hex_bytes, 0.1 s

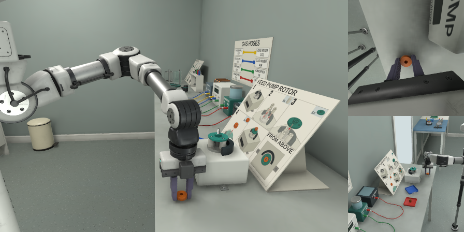R 22 366 449, -1 100 0, 98 1 21, 28. Camera 382, 0 31 95, 100 -1 0

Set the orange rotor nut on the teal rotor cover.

80580679A800800800FF9
